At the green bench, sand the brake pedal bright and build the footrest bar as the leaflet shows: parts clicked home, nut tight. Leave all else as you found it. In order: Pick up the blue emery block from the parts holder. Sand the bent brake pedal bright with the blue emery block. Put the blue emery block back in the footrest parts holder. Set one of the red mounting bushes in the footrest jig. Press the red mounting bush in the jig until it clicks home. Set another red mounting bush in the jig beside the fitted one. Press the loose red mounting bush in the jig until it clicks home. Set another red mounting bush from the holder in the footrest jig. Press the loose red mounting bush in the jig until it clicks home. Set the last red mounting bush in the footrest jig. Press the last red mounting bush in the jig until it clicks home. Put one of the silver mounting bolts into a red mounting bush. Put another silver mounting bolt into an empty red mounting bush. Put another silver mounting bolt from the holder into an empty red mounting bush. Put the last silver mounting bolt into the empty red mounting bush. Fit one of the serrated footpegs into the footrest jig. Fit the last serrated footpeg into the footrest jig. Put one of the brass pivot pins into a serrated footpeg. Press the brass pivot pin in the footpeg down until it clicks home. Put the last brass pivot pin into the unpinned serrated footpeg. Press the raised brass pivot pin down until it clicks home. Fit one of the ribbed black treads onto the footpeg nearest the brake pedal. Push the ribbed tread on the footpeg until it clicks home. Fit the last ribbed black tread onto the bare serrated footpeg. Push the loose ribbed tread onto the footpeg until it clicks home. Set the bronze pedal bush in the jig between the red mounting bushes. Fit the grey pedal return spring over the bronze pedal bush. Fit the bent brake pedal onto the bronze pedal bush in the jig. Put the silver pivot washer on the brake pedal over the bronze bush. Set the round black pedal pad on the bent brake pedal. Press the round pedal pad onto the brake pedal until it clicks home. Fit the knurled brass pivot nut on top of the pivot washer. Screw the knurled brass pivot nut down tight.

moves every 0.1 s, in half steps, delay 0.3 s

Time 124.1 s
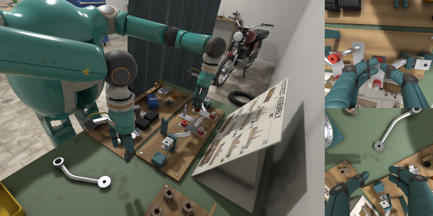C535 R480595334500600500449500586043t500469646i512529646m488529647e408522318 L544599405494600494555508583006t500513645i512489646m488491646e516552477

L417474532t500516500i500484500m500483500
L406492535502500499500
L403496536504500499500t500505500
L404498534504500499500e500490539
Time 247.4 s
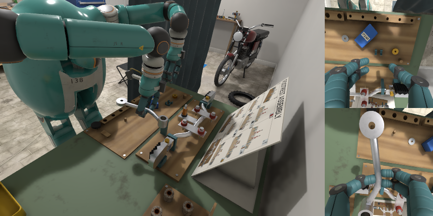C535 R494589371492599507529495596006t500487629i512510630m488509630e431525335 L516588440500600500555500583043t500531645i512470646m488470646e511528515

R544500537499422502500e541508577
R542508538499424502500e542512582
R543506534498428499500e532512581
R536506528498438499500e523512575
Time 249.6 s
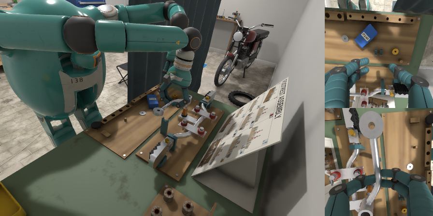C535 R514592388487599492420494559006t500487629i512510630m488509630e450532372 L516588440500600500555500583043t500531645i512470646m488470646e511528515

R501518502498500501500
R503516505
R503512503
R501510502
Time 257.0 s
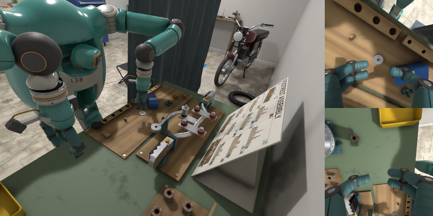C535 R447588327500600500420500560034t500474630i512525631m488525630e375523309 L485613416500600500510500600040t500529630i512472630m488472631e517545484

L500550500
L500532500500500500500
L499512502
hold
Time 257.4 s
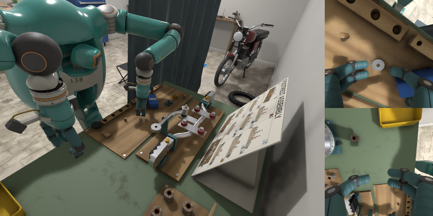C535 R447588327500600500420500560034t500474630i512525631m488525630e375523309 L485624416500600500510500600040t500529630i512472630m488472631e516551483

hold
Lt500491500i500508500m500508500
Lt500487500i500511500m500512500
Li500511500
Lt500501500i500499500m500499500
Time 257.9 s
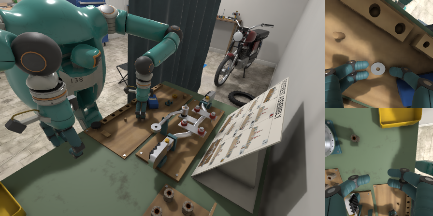C535 R447588327500600500420500560034t500474630i512525631m488525630e375523309 L485625416500600500510500599037t500527629i512473630m488473630e516552483

Lt500501499i500499499m500500499
hold
Lt500498500i500502500m500502500
Lt500498500i500503500
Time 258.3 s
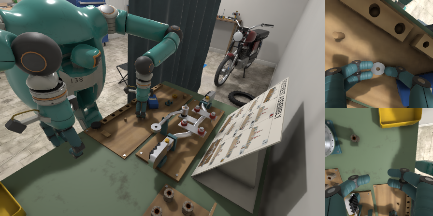C535 R447588327500600500420500560034t500474630i512525631m488525630e375523309 L485625416500600500510500599023t500520629i512480630m488480630e516552483

Lm500503500
Lt500498499
Lt500497499
L500498500i500502499m500503499
L500492500
L501484498i500503499
L500476500
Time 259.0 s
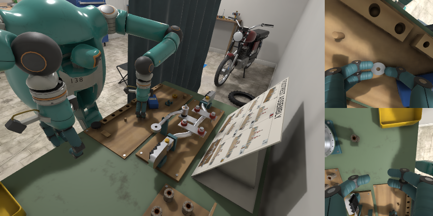C535 R447588327500600500420500560034t500474630i512525631m488525630e375523309 L485625416500600500510500599022t500519629i512481630m488481630e516552483

L504462499
L512444495500504500500
L524428488500508500500
L540418482500512500500
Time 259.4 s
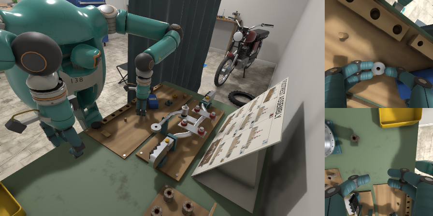C535 R447588327500600500420500560034t500474630i512525631m488525630e375523309 L485621416500600500510500599021t500519629i512482630m488481630e517550483

L559424474500518500500
L575442466500524500500
L587458461502528501500
L593470461500530500500e499484475
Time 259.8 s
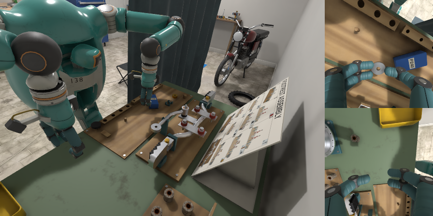C535 R447588327500600500420500560034t500474630i512525631m488525630e375523309 L492605413500600500517500598021t500519629i512482630m488481630e517542484

L593478461500530500500e498488470
L591478460500530500500e497492464
Re499492502 L582482466501528498500
L567486473499522498500
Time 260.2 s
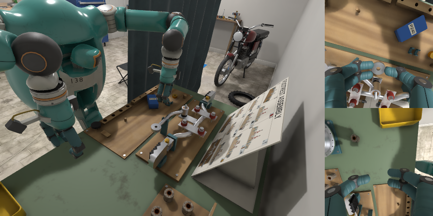C535 R447588327500600500420500560034t500474630i512525631m488525630e375523309 L511596404499600500538500593021t500519629i512482630m488481630e517537480

L544488481499514498500
L519498493
L502500499501502498500
hold
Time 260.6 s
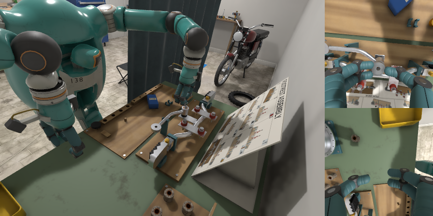C535 R447588327500600500420500560034t500474630i512525631m488525630e375522309 L528592397499600500555500584021t500519629i512482630m488481630e515535471

L500500500
hold
hold
hold
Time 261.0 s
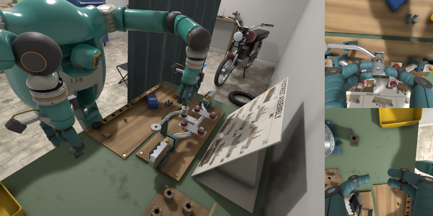C535 R447588327500600500420500560034t500474630i512525631m488525630e375522309 L529592397500600500555500583021t500519629i512482630m488481630e515535471

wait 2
L501510502498500499500
L503520503496500499500
L501520502
L500516500
L500510500
hold
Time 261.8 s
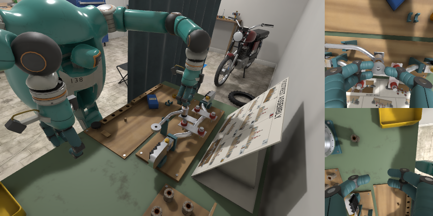C535 R447588327500600500420500560034t500474630i512525631m488525630e375522309 L529594397500600499555501583021t500519629i512482630m488481630e516536472

Li500501501
Li500500501
hold
L500504500i500501500
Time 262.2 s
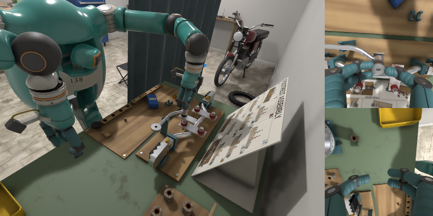C535 R447588327500600500420500560034t500474630i512525631m488525630e375522309 L529597397500600499555501583021t500519629i512482630m488481630e516537472

L500508500i500502499
L500510500
L501510498m500504499
L500510500
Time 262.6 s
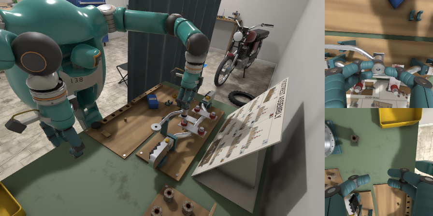C535 R447588327500600500420500560034t500474630i512525631m488525630e375522309 L529597397500600499555501583021t500519629i512482630m488481630e516538472

L500508500
hold
Lt500497499m500504498
hold
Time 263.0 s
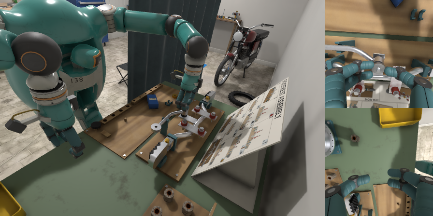C535 R447588327500600500420500560034t500474630i512525631m488525630e375522309 L529599397500600499555501583021t500519629i512483630m488481630e516539472

hold
L500500500t500498499i500501500m500502499
Lt500500499i500500501m500500501
L500498500t500502500i500498500m500498500
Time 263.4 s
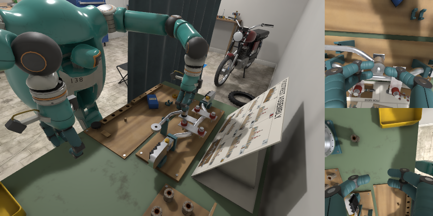C535 R447588327500600500420500560034t500474630i512525631m488525630e375522309 L529599397501600499555501583021t500519629i512483630m488481630e516539472

L500494500t500503500i500497500m500497500
L500484500t500504500i500496499m500495499
L500474500t500509501i500490500m500492500
L500464500m500493500
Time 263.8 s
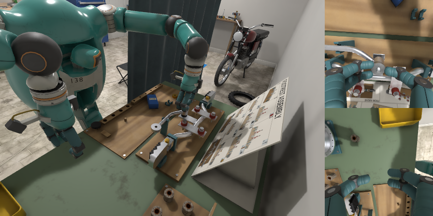C535 R447588327500600500420500560034t500474630i512525631m488525630e375522309 L529599397500600499555501583022t500520629i512482631m488480631e516539472

L500460500
L500466500
L500474500
L500486500
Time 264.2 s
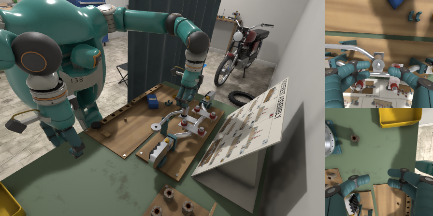C535 R447588327500600500420500560034t500474630i512525631m488525630e375522309 L529594397501600499555501583037t500528629i512474630m488473630e516536472

hold
hold
hold
L500500500t500505506i500495506m500495506
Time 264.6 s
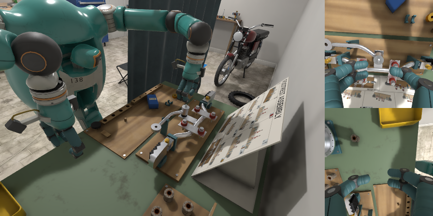C535 R447588327500600500420500560034t500474630i512525631m488525630e375522309 L529588397501600499555501583042t500530630i512471631m488471631e516534472

Lt500519514i500481514m500481514
Lt500534516i500466516m500466516
Lt500533510i500463509m500463509
Lt500524502i500476502
Lt500513498i500489499m500489499
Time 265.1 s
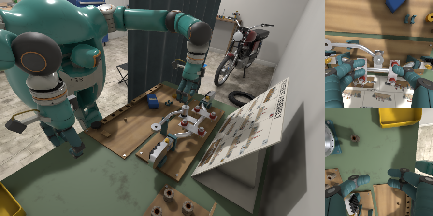C535 R447588327500600500420500560034t500474630i512525631m488525630e375522309 L529588397501600499555501583081t500549644i512451645m488451645e516534472

hold
hold
L476494496500508500500t500496500i500504500m500504500
L450492493500514500500t500487500i500512500m500512500
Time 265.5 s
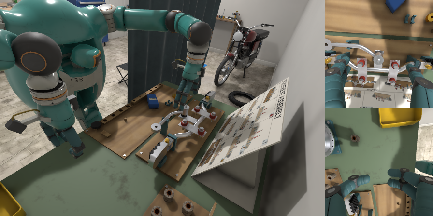C535 R447588327500600500420500560034t500474630i512525631m488525630e375522309 L529588397501600499555501583126t500573646i512426647m488426647e516534472

L426502490500520500500i500511500m500511500e501494498
L410518488500526500500t500491499i500511499m500511499
L402524488502528501500t500494500i500511500m500511500
L400522488502528501500t500495500i500511500m500511500
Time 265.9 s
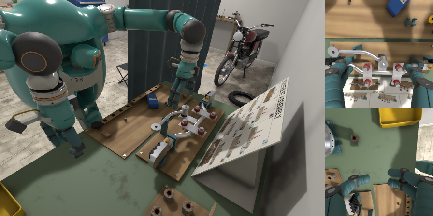C535 R447588327500600500420500560034t500474630i512525631m488525630e375522309 L522587396501600499561501579114t500566646i512435647m488435647e516533472

L400526488499528502500t500495500i500512500m500512500
L402526486499528502500t500494500i500510500m500510500
L402524486500528500500t500492500i500505500m500505500
L402524488502528501500t500491500i500503500m500503500e485508455
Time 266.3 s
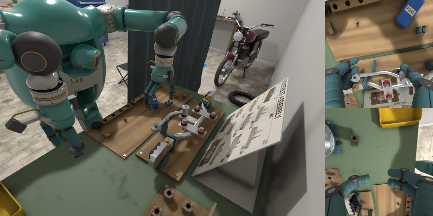C535 R447588327500600500420500560034t500474630i512525631m488525630e375523309 L500592394501600499577500564092t500557646i512448647m488448647e515535469

L400526488502528501500t500502500e482508450
L400526488500528500500t500499500i500505500m500505500
L402526488499528502500t500497500i500501500m500501500
L404522489499528502500t500497500i500501500m500501500
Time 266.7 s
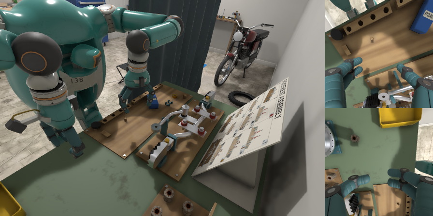C535 R447588327500600500420500560034t500474630i512525631m488525630e375522309 L478598391501600500588500547076t500548646i512455647m488455647e513538460

L406522489500528500500t500494500i500502500m500502500
L408522490502526501500t500497500i500499500m500498500
L422520491502522501500i500498500m500498500
L442516493500518500500
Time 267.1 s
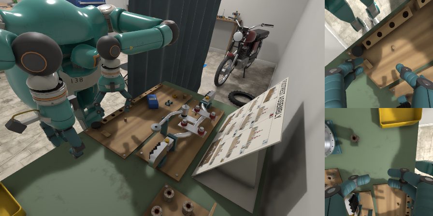C535 R447588327500600500420500560034t500474630i512525631m488525630e375522309 L457603389500600499596500526073t500548646i512458647m488458647e507541448

L468508496
L490502499
hold
hold
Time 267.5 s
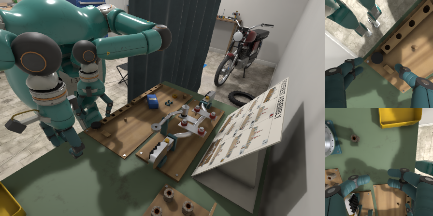C535 R447588327500600500420500560034t500474630i512525631m488525630e375522309 L441607387500600500599500511071t500545646i512456647m488456647e500544436

hold
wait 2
L500514500t500492500i500508500m500508500
L502530501t500488500i500512500m500512500
L502540501t500488500i500512500m500512500
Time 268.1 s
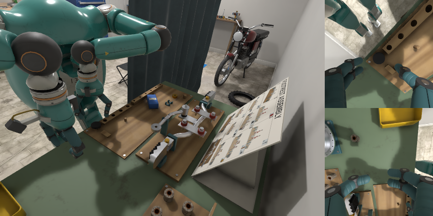C535 R447588327500600500420500560034t500474630i512525631m488525630e375522309 L441607387500600500599500511072t500545646i512456647m488456647e499544435

L502542501t500488500i500512500m500512500
L499538502t500488500i500512500m500512500
L500528500t500488500i500512500m500513500
L500516500t500496499i500503499m500503499
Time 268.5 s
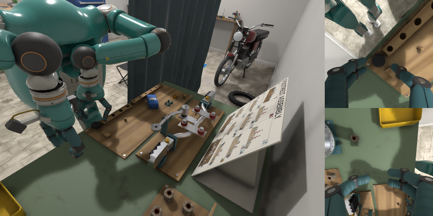C535 R447588327500600500420500560034t500474630i512525631m488525630e375522309 L441612387500600500599500511051t500535646i512466647m488466647e499548435

L500508500t500492497i500505498m500506498
Lt500486495i500509497m500510497
L500504500t500485495i500511497m500512497
hold
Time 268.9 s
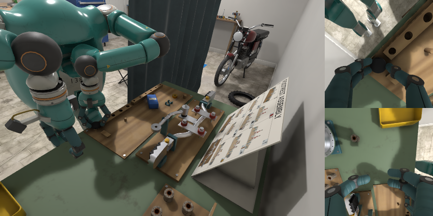C535 R447588327500600500420500560034t500474630i512525631m488525630e375522309 L441618388500600500599500511030t500524646i512477647m488477647e499551436

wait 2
L500488500
L504472499
L523460492500502500500
L545456485500504500500
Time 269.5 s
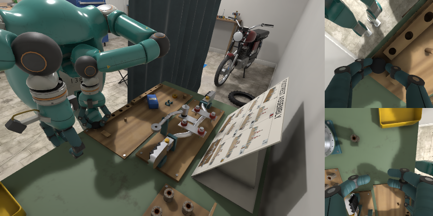C535 R447588327500600500420500560034t500474630i512525631m488525630e375522309 L441619388500600500599500511028t500522645i512478646m488478646e499552436

L568454479500506500500
L583454477500508500500e523462529
L588454474500508500500
L588454472500508500500
